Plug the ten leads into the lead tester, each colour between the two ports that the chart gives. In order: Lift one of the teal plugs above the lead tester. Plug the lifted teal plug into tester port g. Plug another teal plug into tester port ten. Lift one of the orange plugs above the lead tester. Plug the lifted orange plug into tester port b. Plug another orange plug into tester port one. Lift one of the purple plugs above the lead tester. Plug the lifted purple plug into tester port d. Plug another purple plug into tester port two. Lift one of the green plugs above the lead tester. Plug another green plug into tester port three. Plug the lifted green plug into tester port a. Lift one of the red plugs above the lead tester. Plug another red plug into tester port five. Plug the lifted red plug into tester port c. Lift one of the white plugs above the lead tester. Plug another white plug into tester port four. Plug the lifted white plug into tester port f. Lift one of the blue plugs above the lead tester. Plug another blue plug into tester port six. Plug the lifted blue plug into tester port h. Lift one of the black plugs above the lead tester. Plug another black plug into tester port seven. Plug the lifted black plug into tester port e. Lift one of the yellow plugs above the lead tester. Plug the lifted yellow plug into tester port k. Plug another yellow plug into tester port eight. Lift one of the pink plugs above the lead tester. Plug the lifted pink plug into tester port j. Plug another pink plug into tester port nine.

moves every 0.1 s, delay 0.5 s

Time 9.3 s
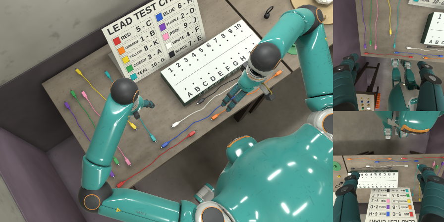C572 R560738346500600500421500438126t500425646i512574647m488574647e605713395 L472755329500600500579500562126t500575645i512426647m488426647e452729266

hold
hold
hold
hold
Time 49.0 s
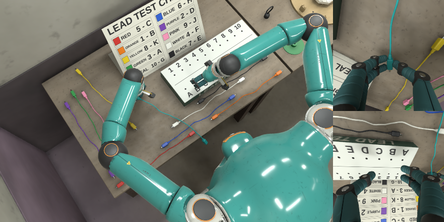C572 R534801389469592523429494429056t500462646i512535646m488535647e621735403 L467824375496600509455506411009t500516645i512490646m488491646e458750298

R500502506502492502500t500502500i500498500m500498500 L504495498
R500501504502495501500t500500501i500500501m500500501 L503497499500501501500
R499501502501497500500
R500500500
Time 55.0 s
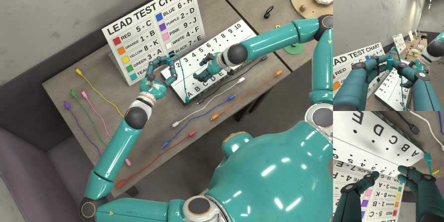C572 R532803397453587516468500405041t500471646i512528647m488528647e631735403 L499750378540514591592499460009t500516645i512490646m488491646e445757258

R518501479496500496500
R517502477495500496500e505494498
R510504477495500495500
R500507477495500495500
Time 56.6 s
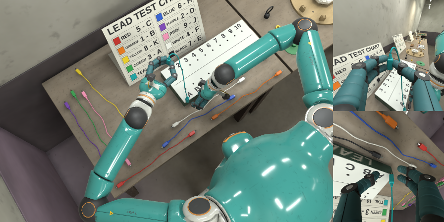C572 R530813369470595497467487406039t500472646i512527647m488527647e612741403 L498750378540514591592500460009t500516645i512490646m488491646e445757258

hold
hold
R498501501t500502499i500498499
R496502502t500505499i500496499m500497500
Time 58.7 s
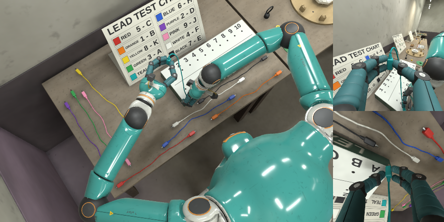C572 R520816371470595497467487406011t500485646i512513648m488514647e604744402 L498750378540514591592500460009t500516645i512490646m488491646e445757258

Rt500514494i500484494m500493497
Ri500483493
Rm500495498
R500496500 L499500501
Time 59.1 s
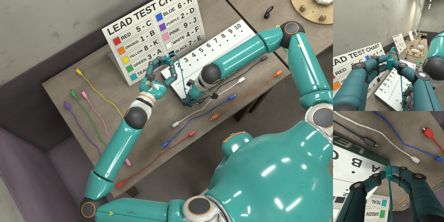C572 R520816371470595497467487406006t500488645i512512647m488510646e604744402 L498750378540514591592500460009t500516645i512490646m488491646e445757258

R501490500e501491501 L498499503
R498485508e502487501 L495498506
R495482518 L493498509
R492481524 L492498511
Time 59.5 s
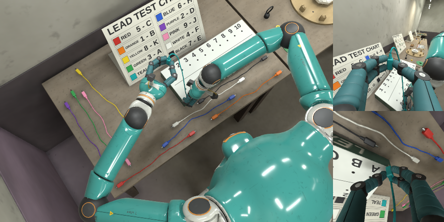C572 R520816371470595497467487406003t500490644i512513647m488508645e604744402 L498750378540514591592500460009t500516645i512490646m488491646e445757258

R492484524 L493499511
R493489519 L495499508
R495493512 L497499504
R498497506
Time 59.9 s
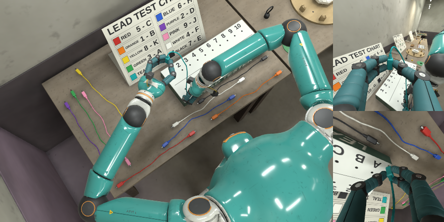C572 R520811373470595497467487406003t500490644i512513647m488508645e605741402 L497750380540514591592499460009t500516645i512490646m488491646e445756259

R499499502i500482492m500496499
R500500500
hold
hold
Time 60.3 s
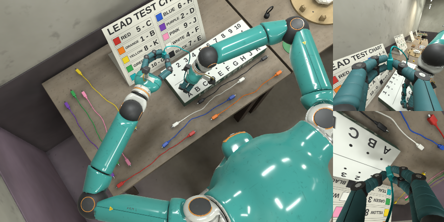C572 R516805382470595497467487406003t500490644i512513647m488508645e606738402 L494749384540514591592500460009t500516645i512490646m488491646e445753262

L500500501 B499498500
B499495500
B498491500
B497488500
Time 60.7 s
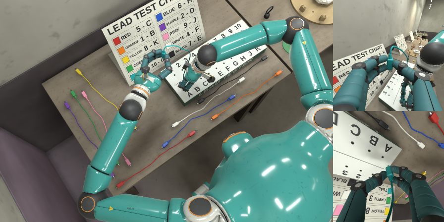C572 R516805383470595497467487406003t500490644i512513647m488508645e605738402 L494749384540514591592500460009t500516645i512490646m488491646e445753262

B496484500
B495480500
B494476500
B494473500
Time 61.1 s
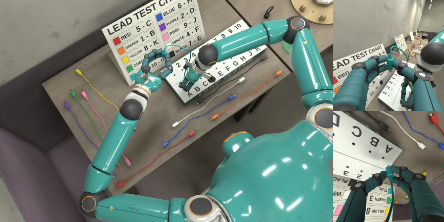C572 R517805383470595497467487406003t500490644i512513647m488508645e606738403 L495749384540514591592499460009t500516645i512490646m488491646e446753262

B493471500
L500500500 B492469500
B492466500
Ri500481491m500497499 B492464500
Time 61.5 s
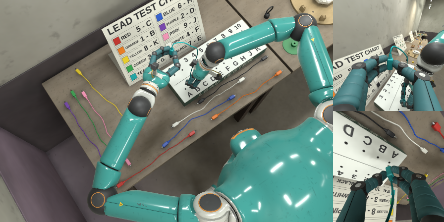C572 R524805386470595497467487406003t500490644i512513647m488508645e613738405 L502749387540514591592499460009t500516645i512490646m488491646e452753265

B491463500
B491463500
Lt500485493i500509497 B491462500
B490462500
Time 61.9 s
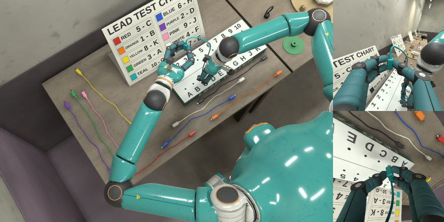C572 R535805391470595497467487406003t500490644i512513647m488508645e624738410 L513749392540514591592499460009t500516645i512490646m488491646e464753270

B490462500
B491462500
B492464500
B492466500
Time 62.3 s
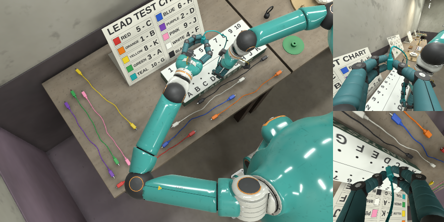C572 R552805398470595497467487406003t500490644i512513647m488508645e639738417 L530749399540514591592500460009t500516645i512490646m488491646e479753276

Lt500486494i500511495 B492467500
B492469500
B493472500
B494475500
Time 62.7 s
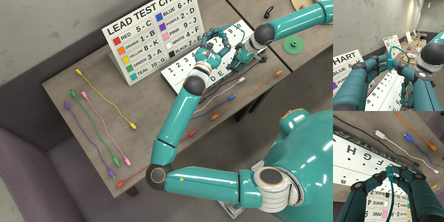C572 R568805405470595497467487406003t500490644i512513647m488508645e655738423 L546749406540514591592500460009t500516644i512489647m488491646e495753283

B495479500
B496482500
B497486500
B497489500
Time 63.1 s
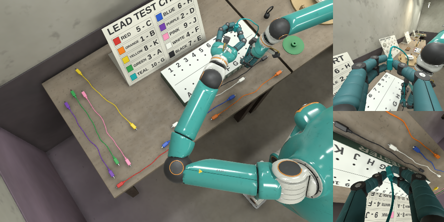C572 R581805410470595497467487406003t500490644i512513647m488508645e669738429 L559749411540514591592500460009t500516644i512490646m488491646e508753289

B498493500
hold
hold
hold
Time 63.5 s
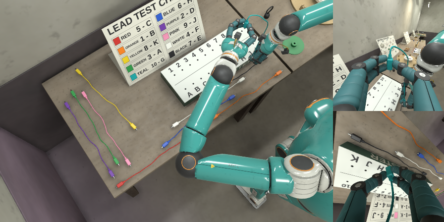C572 R590805414470595497467487406003t500490644i512513647m488508645e678738433 L568749415540514591592500460009t500516644i512490646m488491646e518753293

R499500503500498500500t500512494i500480490 L500501502
R499500508500496500500 L502503506500501500500
R498501516500492501500 L502506512500503500500
R496501523500488501500 L501509516500504500500
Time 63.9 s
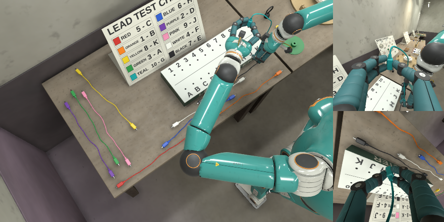C572 R592805415470595497467487406003t500490644i512513647m488508645e681738434 L570749416540514591592500460009t500516644i512490646m488491646e521753294

R495502528500485501500 L501511519500505500500
R494502530500483502500 L503512520500506500500
R494502532500483502500 L503512521500506500500
R493502533500483502500 L502513522500506501500
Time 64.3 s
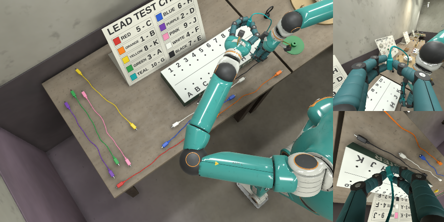C572 R591805417470595496471487405003t500490644i512512647m488508645e681738434 L570750418541514590591499459009t500516644i512490646m488491646e521753295

R493502534500482501500 L502512522500505501500
R493502534500482501500 L502512522500505500500
R493504534500483502500 L502512523500506500500
R492506533501485502500 L502513523500506500500
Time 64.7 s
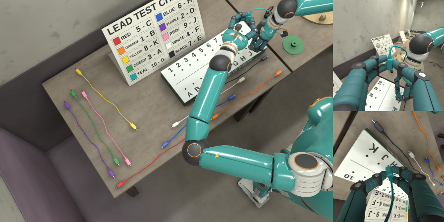C572 R589805429470595489494486401003t500490644i512512647m488508645e681741434 L571755426548514586587499451009t500516644i512490646m488491646e523758303

R493510529501491501500 L502510519501504500500
R493512523501496500500 L502508514500503500500
R496511516 L502505509500502501500
R497506511t500512495m500498500 L501503506500501501500
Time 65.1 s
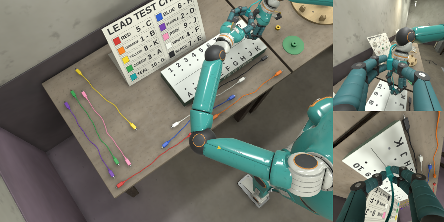C572 R586806442472594481517485403003t500490644i512512647m488508645e674745433 L572759434554514583584500445009t500516644i512490646m488491646e530767314

R499503506501500500500 L500502503
hold
L500500500500500500500
hold
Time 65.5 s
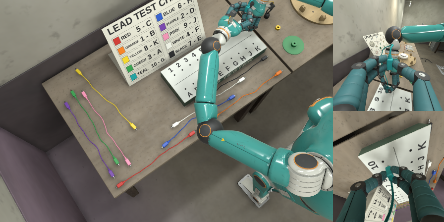C572 R583811454474593476532485406003t500490644i512512647m488507645e661749428 L573764443561514578579500438009t500516644i512490646m488491646e537772323

hold
R500501500
hold
R500503499
R500504499501500501500
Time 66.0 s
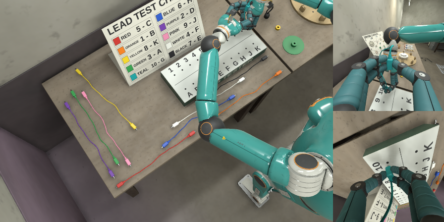C572 R582812457474594477532486406003t500489645i512512647m488507646e657750425 L573765444561514578578500438009t500516644i512490646m488491646e538772325

R501505500
R501505501
R500505500
R500504499
R500503500
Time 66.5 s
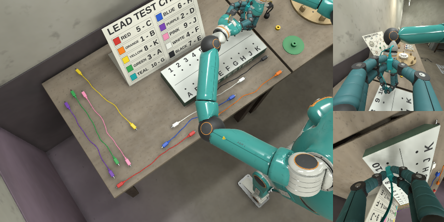C572 R582813456473594477532487406003t500489645i512512647m488507646e657750425 L573765444561514578578500438009t500516644i512490646m488491646e538772325

R500503500
hold
hold
hold
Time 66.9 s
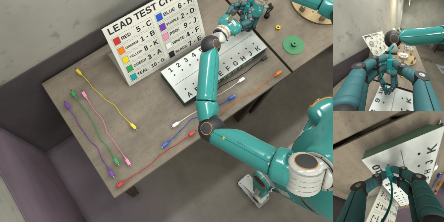C572 R582815456473594478532487406003t500489645i512512646m488507646e659751426 L573765444561514578578500438009t500516644i512490646m488491646e538772325

hold
R500502500
R500504500
R500505500
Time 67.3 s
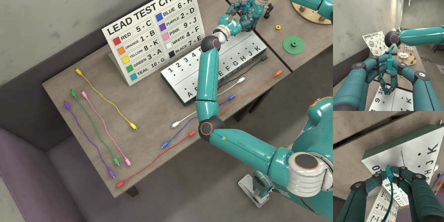C572 R582815456473594478532487406003t500489645i512512646m488507646e659751426 L573765444561514578578500438009t500516644i512490646m488491646e538772325

R500506500
R500506500
R500507500
R500508499
R500508499i500482492m500498499
R500508500
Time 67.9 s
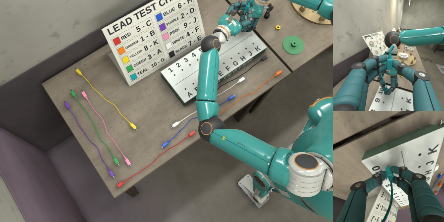C572 R582816457473594478532487406003t500489645i512512646m488507646e658752426 L573765444561514578578500438009t500516644i512490646m488491646e538772325

hold
hold
R499506499
hold
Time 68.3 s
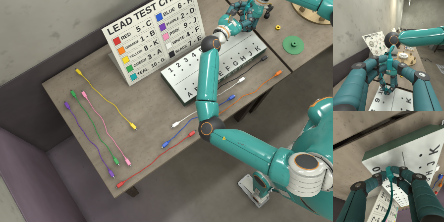C572 R583816457472594478532488406003t500490644i512512646m488507646e658752425 L573765444561514578578500438009t500516644i512490646m488491646e538772325

hold
Lt500487495i500512495
R500505499
R500503499
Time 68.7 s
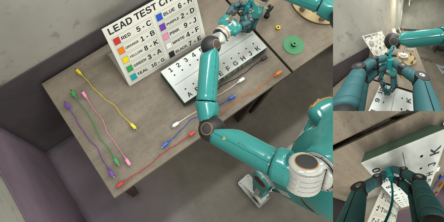C572 R583817457472594478532488406002t500490644i512512646m488507646e658753425 L573765444561514578578500438009t500516644i512490646m488491646e538772325

R500502499i500481491
R499501500
R499500500i500480491
R499499499
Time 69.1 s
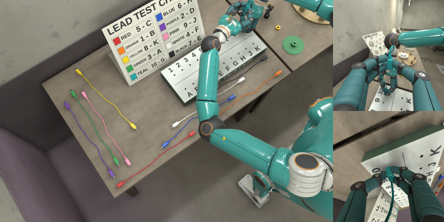C572 R583817457473594478532488406002t500490644i512512646m488507646e658753425 L574765444561514578578500438009t500516644i512490646m488491646e538772325

hold
hold
hold
R499499500
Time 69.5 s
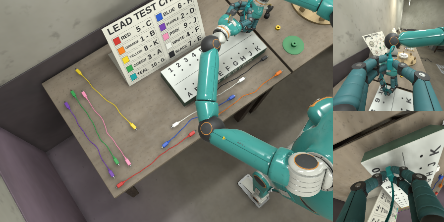C572 R583817457473594478532487406003t500490644i512512646m488507646e658753425 L573765444561514578578500438009t500516644i512490646m488491646e538772325

R499498500
R499497500
hold
hold
R500499500t500509496i500484493m500499499
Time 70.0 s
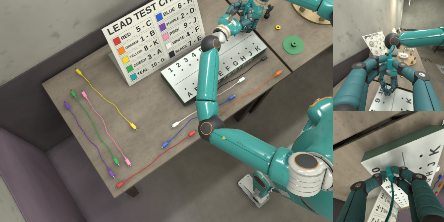C572 R583817456473594478532487406003t500490645i512512646m488507646e658752426 L573765444561514578578500438009t500516644i512490646m488491646e538772325

R499500500t500503499i500495498
Rt500499500i500501500m500501500
R500500499t500498500i500502500m500502500
R504499500t500497500i500503500m500504500e507496504
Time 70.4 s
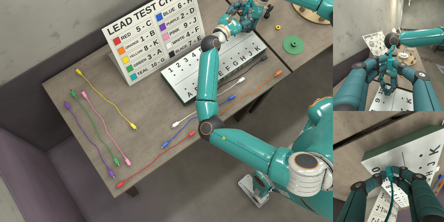C572 R582817457473594478532487406003t500489645i512512646m488507646e658752426 L573765444561514578578500438009t500516644i512490646m488491646e538772325

R509498502500500500500t500496499i500503499m500505500
R516494505t500489500i500509500m500513501
R522491505t500495500i500502500m500508501 L500500500
R527489501t500491500i500507500m500514500
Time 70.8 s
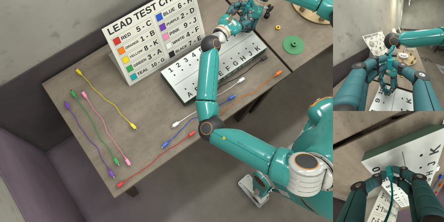C572 R582817457473594478532488406005t500489645i512514647m488508645e658752425 L573765444561514578578500438009t500516644i512490646m488491646e538772325

R526487493t500495500i500505500m500508500
R526487485m500505500
R524489479t500497500i500503500m500502500e540489508 L500501499
R521490476500501502500i500502500e538489506 L499504498500499500500
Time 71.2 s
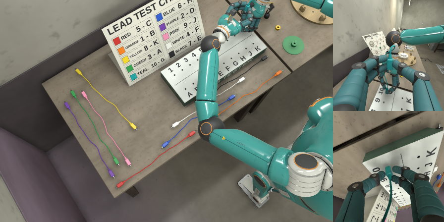C572 R584815457472594478533488406013t500484645i512516646m488512646e663751428 L573765444561514578578500438009t500516644i512490646m488491646e538772325

R517490473501503503500t500496500i500504500m500503500 L498508496500496500500
R512491472502505505500 L497514492501492500500
R508493470502507507500t500496500i500504500m500504500 L497521487501489500500e489507474
R507494470502508509500t500497500i500503500 L496526484501487500500e485502471
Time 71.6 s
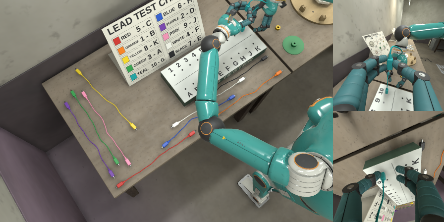C572 R596809455472594479532488406033t500475645i512524647m488525646e679747434 L573765444561514578578500438009t500516644i512490646m488491646e538772325

R507494471502507509500t500496500i500504500m500504500 L496528485501485501500e483491473
R506496478501505506500 L497526487501487501500e485485481
R503496487501503503500 L501514489502493500500e494498487
R502499492501502502500 L501513491501494499500e508527487
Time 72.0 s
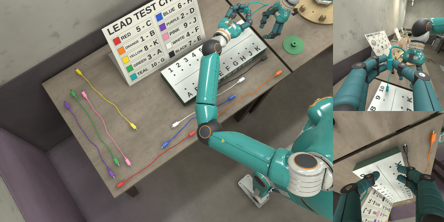C572 R604805444467593482528492404039t500471645i512528647m488528646e695743435 L572769442556514581582500443009t500516644i512490646m488491646e536774321

R502500493501502502500 L498514493500493500500e518545486
R502498492500502502500i500501500m500501500 L496516491501490500500e528554484
R501498492500502502500 L496524488501487500500e541563480
R501498495 L496530486501484501500e553565479
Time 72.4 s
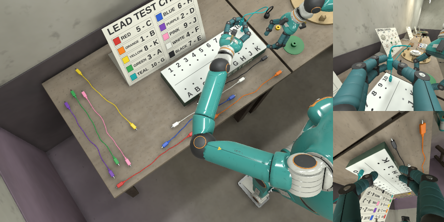C572 R607802432455589489519498402047t500467645i512532647m488531646e707741435 L570780436539513591592502461009t500516644i512490646m488491646e530771310

R501499498 L497530485502483501500
L499528486502483501500
L501527487501483501500
L502526487502483501500
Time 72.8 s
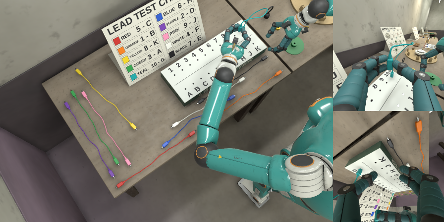C572 R607802429452587492516500401048t500467645i512532647m488532646e710740434 L570784433531512594595502468009t500516644i512490646m488491646e537787304

L501527487502483501500
L501525489501485501500
L502520491501487500500
L502515494501491500500
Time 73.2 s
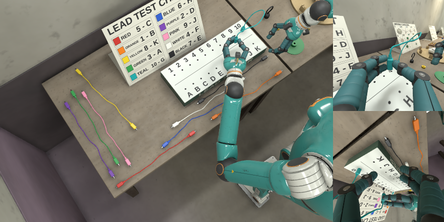C572 R608801428451587493514500401049t500467645i512533647m488533646e711740434 L568798426506510599600503494009t500516644i512490646m488491646e561812296

L501509496500494500500
L500505498500497500500
L500502500500498500500
hold
